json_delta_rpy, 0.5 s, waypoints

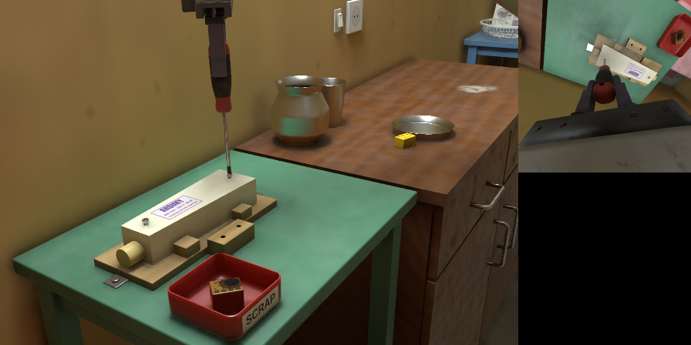R 752 150 1013, -1 -1 -100, -59 80 0, 31. Base. Camera 243 770 1179, 54 -75 -39, -82 -57 -3

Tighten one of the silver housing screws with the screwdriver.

{"arm": {"position": {"x": -0.3, "y": -3.9, "z": -6.1}, "rotation": {"roll": 0.3, "pitch": -0.3, "yaw": -67.3}, "grip": 0.19}}
